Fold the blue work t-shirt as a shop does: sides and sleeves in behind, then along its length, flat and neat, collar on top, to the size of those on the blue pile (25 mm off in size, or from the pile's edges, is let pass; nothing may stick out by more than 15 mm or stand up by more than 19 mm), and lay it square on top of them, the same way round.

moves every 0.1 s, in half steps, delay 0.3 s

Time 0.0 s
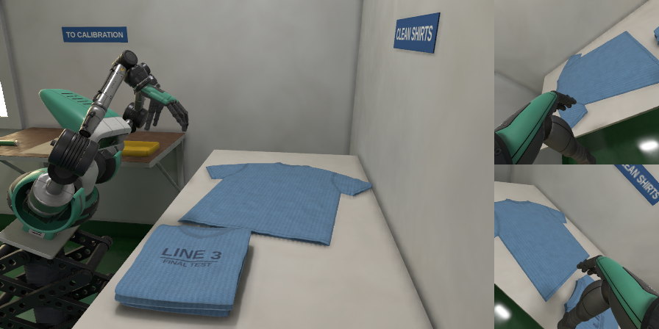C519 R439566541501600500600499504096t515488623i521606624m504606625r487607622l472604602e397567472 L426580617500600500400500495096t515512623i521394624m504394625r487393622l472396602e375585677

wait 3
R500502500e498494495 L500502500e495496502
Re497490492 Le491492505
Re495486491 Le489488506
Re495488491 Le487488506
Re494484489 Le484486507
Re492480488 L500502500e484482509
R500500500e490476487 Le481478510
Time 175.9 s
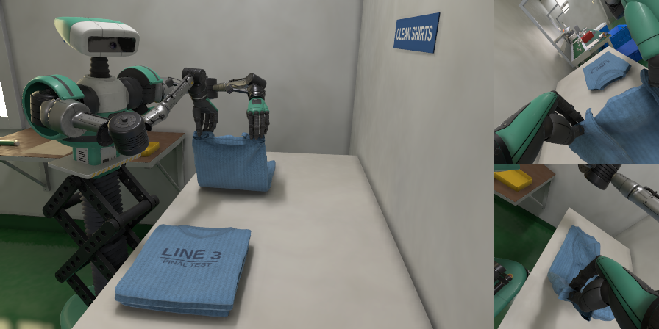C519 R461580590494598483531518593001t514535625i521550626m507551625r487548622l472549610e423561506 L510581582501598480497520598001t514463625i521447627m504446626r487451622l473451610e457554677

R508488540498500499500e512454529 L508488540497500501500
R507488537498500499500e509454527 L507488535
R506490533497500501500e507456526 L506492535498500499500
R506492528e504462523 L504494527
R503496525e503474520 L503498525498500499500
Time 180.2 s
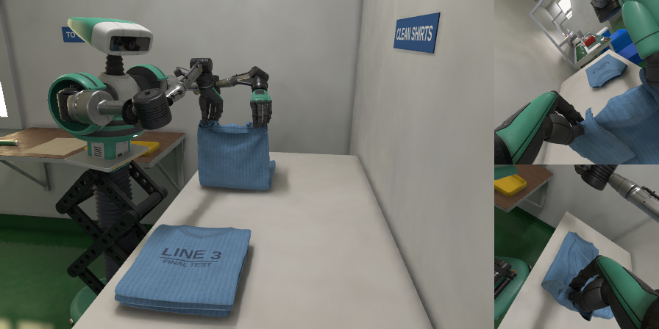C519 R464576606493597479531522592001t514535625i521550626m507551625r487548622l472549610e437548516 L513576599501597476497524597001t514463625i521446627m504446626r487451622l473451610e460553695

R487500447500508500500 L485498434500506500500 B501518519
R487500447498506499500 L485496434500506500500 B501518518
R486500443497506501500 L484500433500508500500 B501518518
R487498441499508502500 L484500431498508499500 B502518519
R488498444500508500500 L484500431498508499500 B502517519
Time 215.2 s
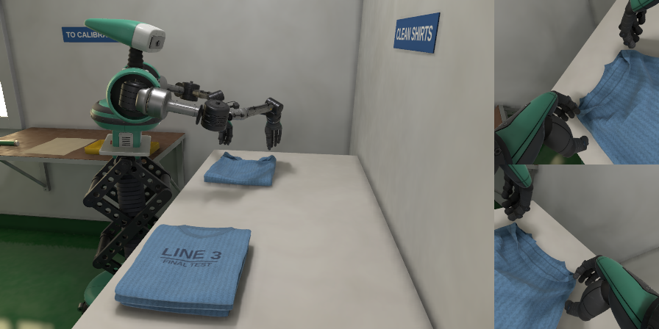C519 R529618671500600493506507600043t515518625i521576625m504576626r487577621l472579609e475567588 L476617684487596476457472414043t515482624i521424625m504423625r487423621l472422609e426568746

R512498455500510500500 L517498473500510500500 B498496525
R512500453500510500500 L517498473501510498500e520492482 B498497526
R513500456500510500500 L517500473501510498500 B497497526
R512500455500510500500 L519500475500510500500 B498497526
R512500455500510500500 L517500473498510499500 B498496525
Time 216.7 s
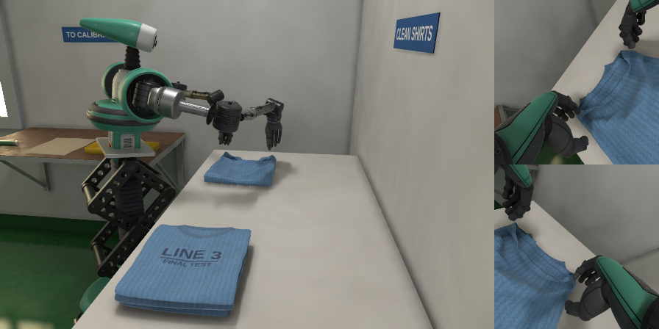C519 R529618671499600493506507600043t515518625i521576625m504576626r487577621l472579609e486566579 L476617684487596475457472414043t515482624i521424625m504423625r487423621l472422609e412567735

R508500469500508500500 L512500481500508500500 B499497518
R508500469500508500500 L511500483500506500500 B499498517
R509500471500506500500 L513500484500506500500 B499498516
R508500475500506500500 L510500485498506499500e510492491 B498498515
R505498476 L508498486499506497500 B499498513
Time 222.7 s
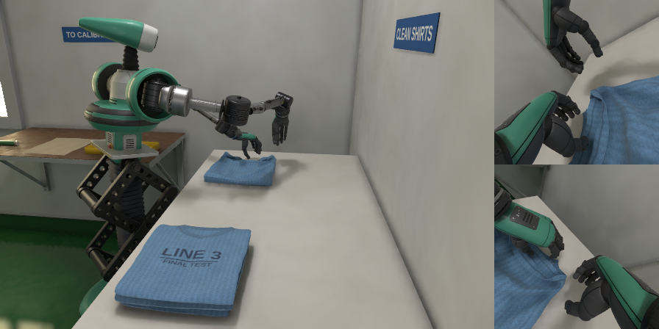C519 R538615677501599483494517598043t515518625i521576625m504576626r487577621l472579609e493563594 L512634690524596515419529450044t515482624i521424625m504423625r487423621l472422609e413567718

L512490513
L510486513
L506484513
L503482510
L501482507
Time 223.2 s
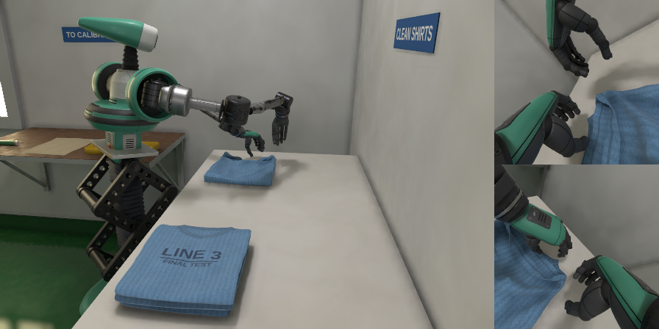C519 R538615677501599483494517598043t515518625i521576625m504576626r487577621l472579609e493563594 L515631694524596515419529450044t515482624i521424625m504423625r487423621l472422609e413566718

L500482504
L499482504
L497484501
L497486501
L499486502
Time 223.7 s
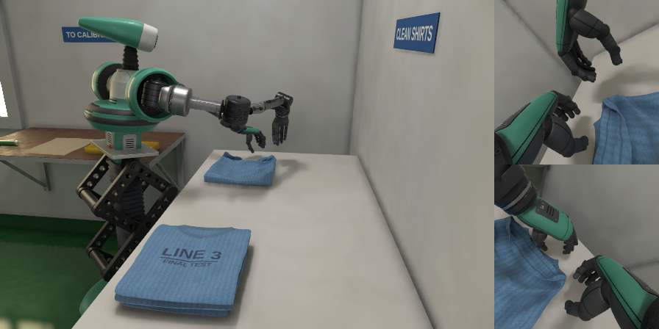C519 R538615677501599483494517598043t515518625i521576625m504576626r487577621l472579609e493563594 L516627697525596515419529449044t515482624i521424625m504423625r487423621l472422609e413564719

hold
hold
hold
L497500490
L496498483500498500500
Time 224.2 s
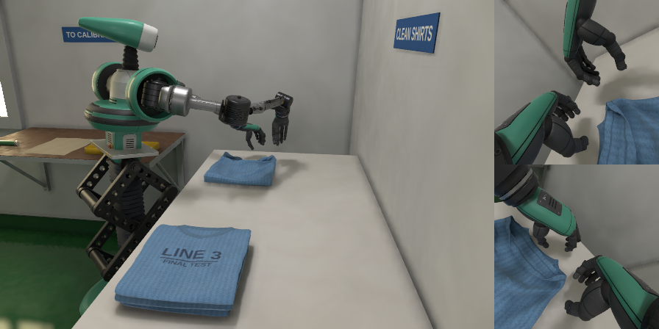C519 R538615677501599483494517598043t515518625i521576625m504576626r487577621l472579609e493563594 L516624697525596515419529450044t515482624i521424625m504423625r487423621l472422609e412563720

L496498477501496498500e509496488
L496498473501494498500
L495500470500494500500
L495500470499494502500
L496502468500494500500e508516480
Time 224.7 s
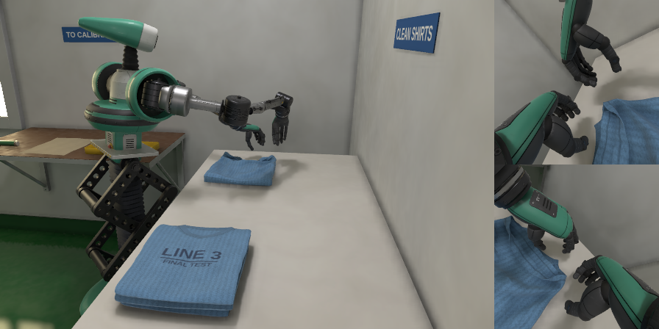C519 R538615677501599483494517598043t515518625i521576625m504576626r487577621l472579609e493563594 L515624693525595516420530448044t515482624i521424625m504423625r487423621l472422609e414563718

L496502466500494500500e507528477
L497506464500494500500e503534475
L496508466500494500500e502536473
L497514469501494498500e500538472
L497520475501494498500e499540471
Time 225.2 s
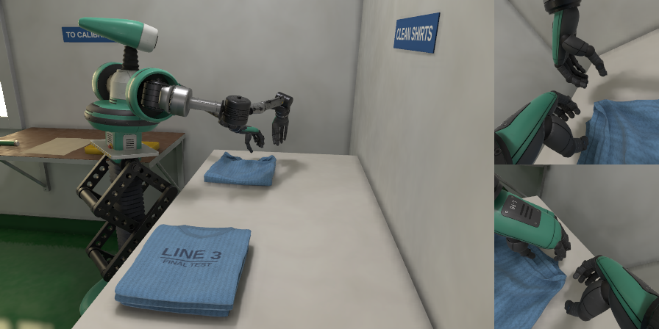C519 R538615677501599483494517598043t515518625i521576625m504576626r487577621l472579609e493563594 L514625684523596517423529443044t515482624i521424625m504423625r487423621l472422609e416568712

L497524480500494500500e496540473
L497526486e497536475
L499528491500498500500e497528481
L500526496
L498524499
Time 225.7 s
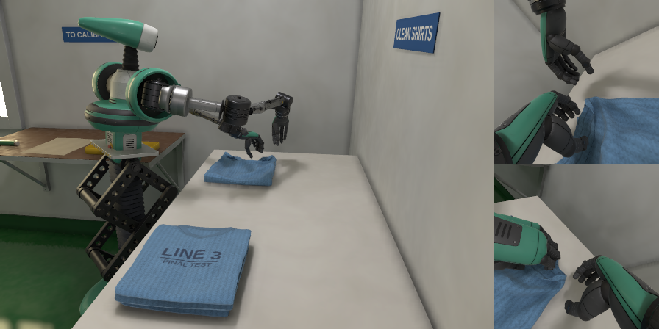C519 R538615677501599483494517598043t515518625i521576625m504576626r487577621l472579609e493563594 L513630678523596518426529439044t515482624i521424625m504423625r487423621l472422609e416578705

L498520499e495518491
L499516502e492520493
L500510506e493516497
L500506511
L499502513
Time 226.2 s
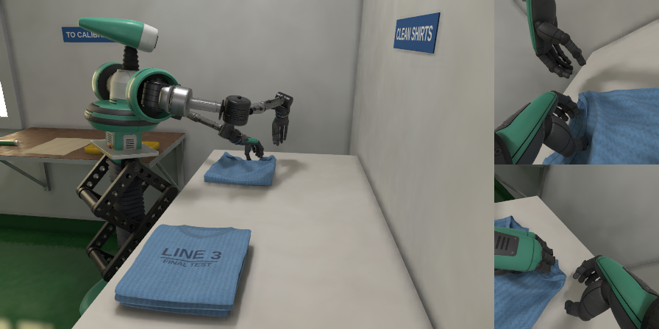C519 R538615677501599483494517598043t515518625i521576625m504576626r487577621l472579609e493563594 L513636678523596519426529439044t515482624i521424625m504423625r487423621l472422609e415583703

L499500514
L498500516
L497500518
L497500518
L497500518
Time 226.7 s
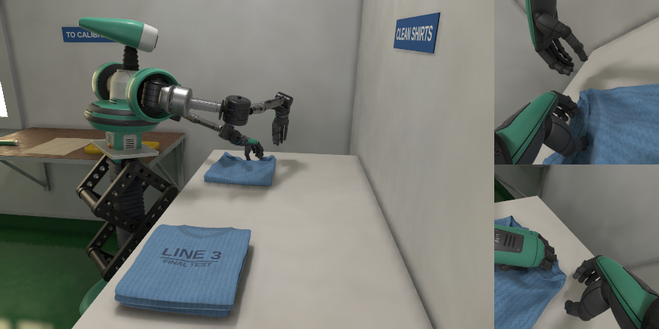C519 R538615677501599483494517598043t515518625i521576625m504576626r487577621l472579609e493563594 L513637681523596519426529439044t515482624i521424625m504423625r487423621l472422609e413584705

L497498518
L497498518
L496498520
L496498522
L496498522
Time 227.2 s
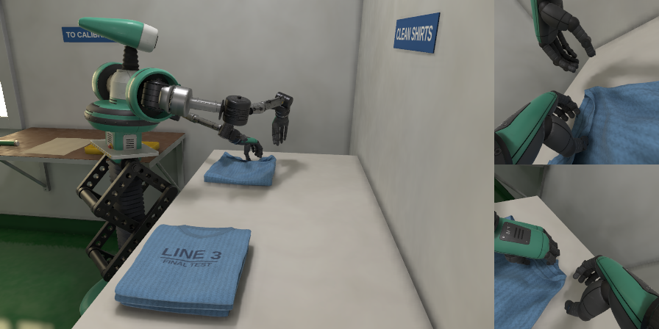C519 R538615677501599483494517598043t515518625i521576625m504576626r487577621l472579609e493563594 L512637686523596519426529439044t515482624i521424625m504423625r487423621l472422609e412584708

L496498522
L496496522
L494496521
L494496521
L494494519
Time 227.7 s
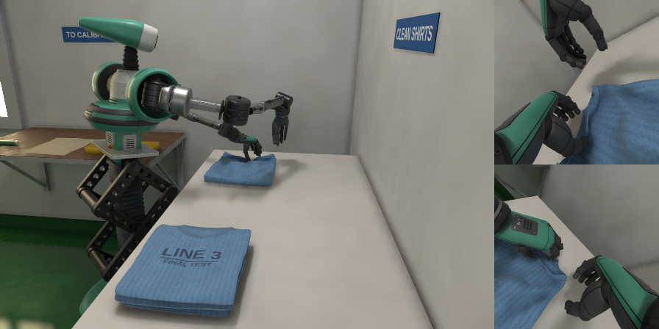C519 R538615677501599483494517598043t515518625i521576625m504576626r487577621l472579609e493563594 L511637692523596519426529439044t515482624i521424625m504423625r487423621l472422609e409584712

L493490519
L491488516
L491486516e495490517
L493484512e496488516
L492484510
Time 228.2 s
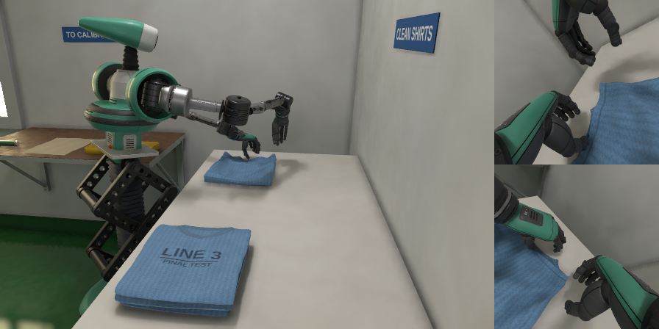C519 R538615677501599483494517598043t515518625i521576625m504576626r487577621l472579609e493563594 L509635697523596519426529439044t515482624i521424625m504423625r487423621l472422609e407583716

L493482506
L494482504
L495480502
L493482501
L493484501
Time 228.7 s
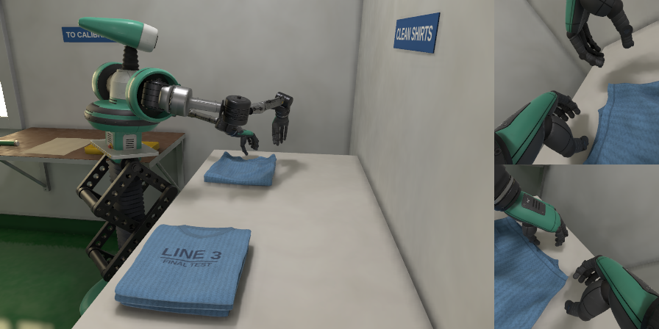C519 R538615677501599483494517598043t515518625i521576625m504576626r487577621l472579609e493563594 L507631699523596518426529439044t515482624i521424625m504423625r487423621l472422609e405581720

L496484500
L496484500
L496486499
L496486499
L497488501
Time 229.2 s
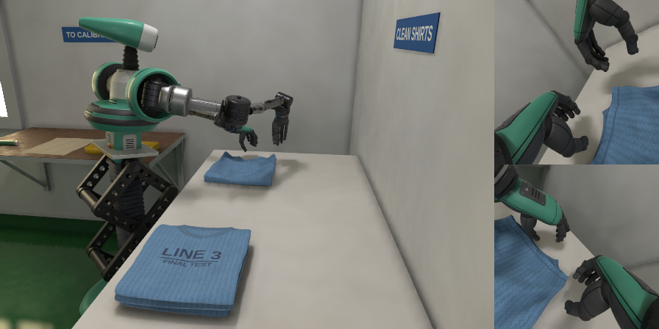C519 R538615677501599483494517598043t515518625i521576625m504576626r487577621l472579609e493563594 L506626699523596518426529439044t515482624i521424625m504423625r487423621l472422609e405580722

L497492501
hold
hold
hold
R499500504497500501500t500503500i500499500m500499500r500497500l500498500 L496498500497498501500t500498500r500502500l500502500
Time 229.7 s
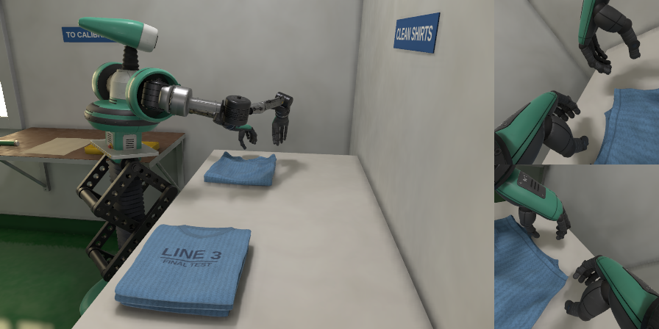C519 R538615677501599483494517598043t515518625i521576625m504576626r487577621l472579609e493563594 L505624699523596518426529439044t515482624i521424625m504423625r487423621l472422609e404579723

R500500506t501508499i500497500m500498500 L493496501495494502500t501491499i500504500m500502500
R499502508497502501500t500502500i500499500m500499500r500498500l500498500 L488496502492492503500t500498500i500501500m500501500
R498504510496502500500t500499500i500499500m500499500 L487496501490492504500t501492499i500505500m500503500
R497504512495502502500 L487494501487490506500t500503500i500499500m500501500
R499504513495502502500 L485494500486488507500i500499500
R499506513495502502500 L482494501486488507500t499505501e499496504
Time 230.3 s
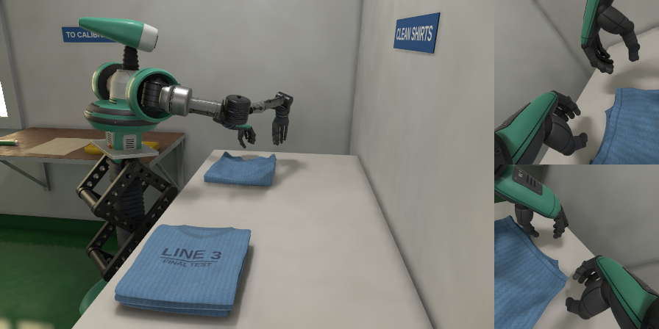C519 R537616679500598481494519598038t515521624i521574625m504575626r487575621l472577609e493563597 L503624699520597514429524434036t515477624i521427625m504425625r487425622l472423609e404580723

R497506512493502501500 L480496501484488507500e497496507
R497506514493502501500 L480494503484486509500
R497508514492504503500 L477494504484484509500
R495510513494504504500 L477494504482484508500
R493512512492502503500 L475496503481484510500
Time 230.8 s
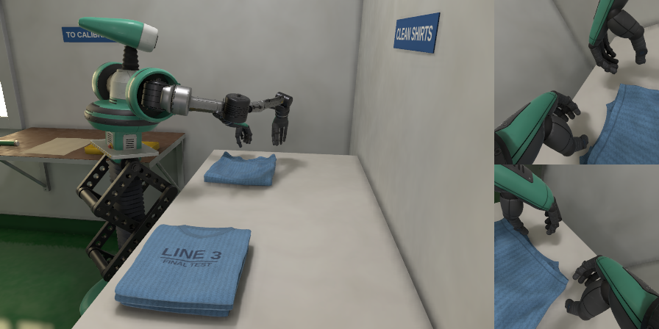C519 R537617682498597475496525597039t515520624i521574625m504574625r487575621l472577609e493563604 L498623699513599503436510424040t515481625i521426625m504426625r487425622l472423609e403580724

R495514513493502501500 L476498501481484510500
R495514513493502501500 L476498501481484510500
R494514510492504503500 L474500500481484510500
R494514510492504503500 L474502500479484509500
R494514509492502503500 L476504501479484509500
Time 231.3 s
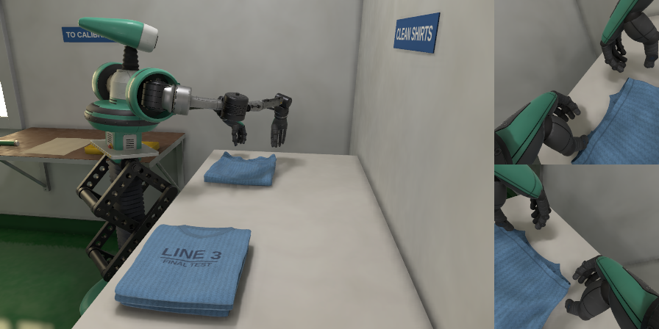C519 R536621685494595469498531595039t515520624i521574625m504574625r487575621l472577609e491563612 L492622699506599487447492415040t515481625i521426625m504426625r487425622l472423609e401581725

R493514508492502503500 L476506501481484510500
R493514508493504501500 L477508497481484510500
R493514508493504501500 L479510498481484510500
R494514504493502501500 L482514497484486509500
R493512506494502504500 L486514499486486507500
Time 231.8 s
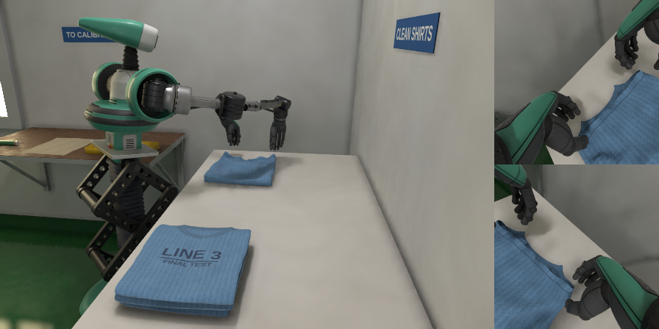C519 R534624687490592463500537593039t515520624i521574625m504574625r487575621l472577609e488563620 L485623698502595470462473412040t515481625i521426625m504426625r487425622l472423609e398585726

R494512504495502502500 L488516497486488507500
R494510504496502500500 L493514497489490506500
R496510500 L493514495
R496508500 L495512496497498501500
R496508500 L497512497
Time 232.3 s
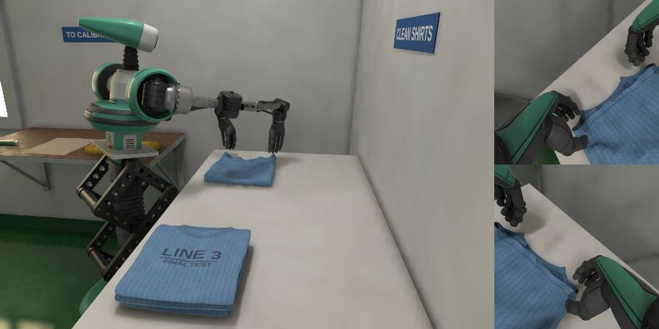C519 R532628688488590458501542591039t515520624i521574625m504574625r487575621l472577609e484564626 L482627697500590457474459413040t515481625i521426625m504426625r487425622l472423609e396588725

R497506503 L497508497
L499504497
hold
L500500500
hold
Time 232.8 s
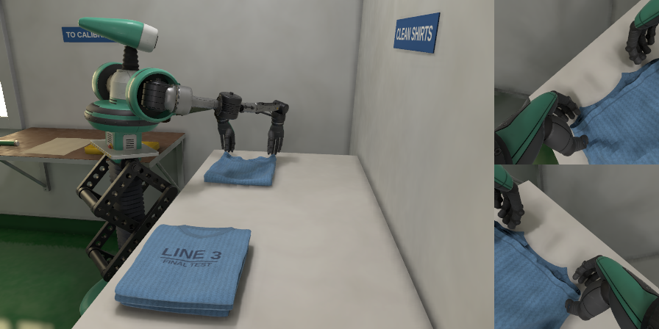C519 R531630689488590458501543590039t515520624i521574625m504574625r487575621l472577609e484565627 L481630696500590456475458413040t515481625i521426625m504426625r487425622l472423609e395589725

hold
R499504497 L499504502
R499508497 L500508504
R499514497 L500512506
R498516499 L500514506501502498500
R499518497499498502500 L500518506e494500504
R499518497 L500520504e497500503
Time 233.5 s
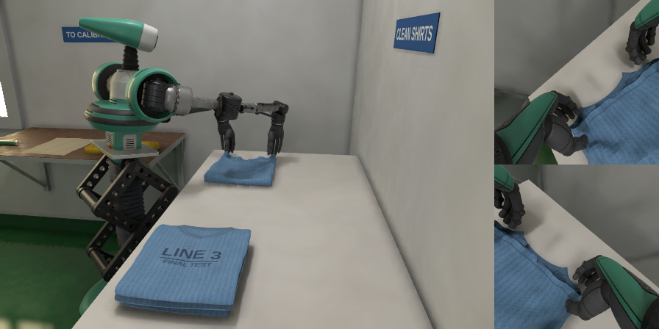C519 R531631689488590458501542591039t515520624i521574625m504574625r487575621l472577609e484565626 L481631697500590456475458413040t515481625i521426625m504426625r487425622l472423609e395590725

R499518497 L501518503
R499518497 L500518500
R501514498 L500514500
R499510497 L498512499
R498504499
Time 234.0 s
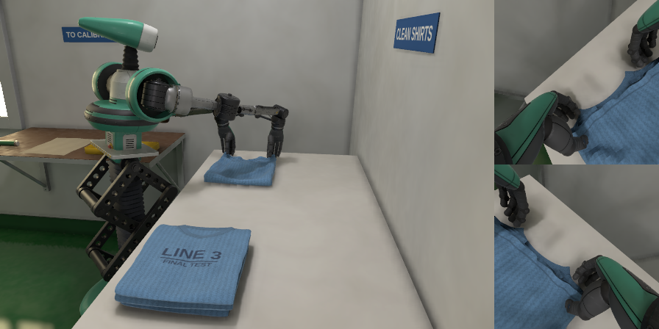C519 R531636688487590458500543590039t515520624i521574625m504574625r487575621l472577609e482567630 L481636698500590457474458413040t515481625i521426625m504426625r487425622l472423609e394590725

hold
hold
hold
hold
hold
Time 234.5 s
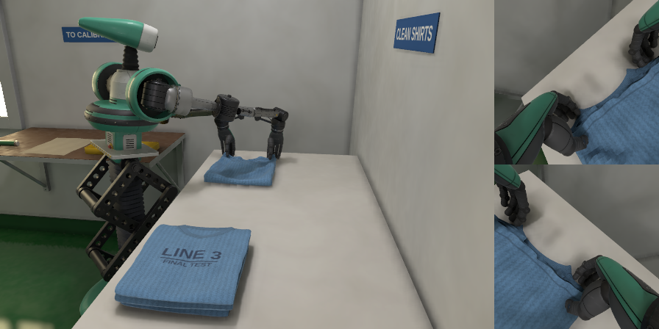C519 R531637688487590458500543590039t515520624i521574625m504574625r487575621l472577609e481567630 L481638698500590457474458413040t515481625i521426625m504426625r487425622l472423609e393591725

R499500502
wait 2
R501498498
hold
R501500498 L501500498
R498502499 L501504498
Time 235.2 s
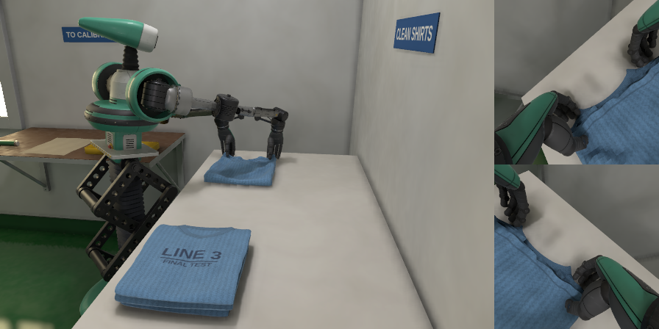C519 R531637688487590458500543590039t515520624i521574625m504574625r487575621l472577609e481567631 L481638698500590457474458413040t515481625i521426625m504426625r487425622l472423609e393591725

R498504499 L499506497
R499506497 L499506497
R499506497 L500504496
L500504496
R500504496 L500506496
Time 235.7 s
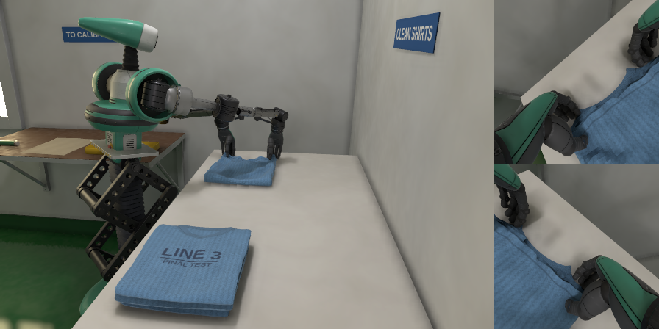C519 R531638688488590458500543591039t515520624i521574625m504573625r487575621l472577609e481568630 L481639697500590457474458413040t515481625i521426625m504426625r487425622l472423609e393591724

L501508498
L501508498
R499506497m500502501 L499506497i500499501
Lm500499501
Li500498501m500499501
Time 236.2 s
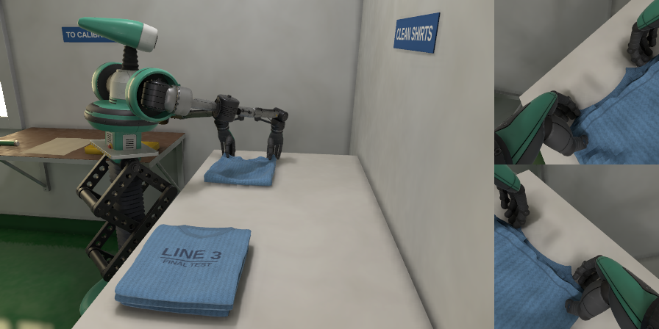C519 R531638688488590458500542591038t515520624i521574625m504573625r487575621l472577609e481568629 L481639697501590457474459413039t515481625i521427625m504427625r487426621l472423609e393592724

R500506496m500503501
Lm500498501
Rm500504501 Li500497500
Li500496500
hold
R500506496t500505500i500496500m500497501r500495500l500495500 Lt500494500i500504501m500504501r500505500l500504500
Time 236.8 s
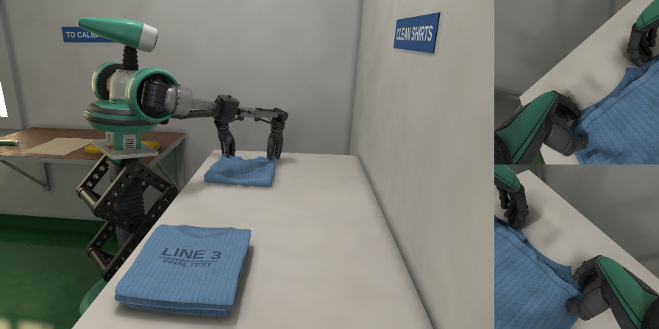C519 R531638688488590458500542591038t515520625i521574625m504573625r487574621l472577609e482568629 L481639697501590457474459413039t515481625i521427625m504427625r487425621l472423609e393592724

R499506493 L500508496i500504500m500504500
R499508491t500505500i500495500m500496501r500495500l500495500 L498506495t500494500i500505500m500505500r500505500l500504500
Rt500505500i500495500m500496500r500495500l500495500 L497506492t500495500i500506500m500505500r500505500l500505500
R499504493t500505500i500495500m500496500r500495500l500495500 Lt500495500i500504500r500505500
R499504491t500505500i500495500m500496501r500495500l500495500 L498504495t500495500i500504500m500504500r500505500l500505500
R499504491t500505500i500495500m500496501r500495500l500495500 L499504493t500495500i500505500m500504500r500505500l500506500
R500504494t500504500i500495500m500496501r500495500l500495500 L499504493t500495499m500504500r500505500l500506500
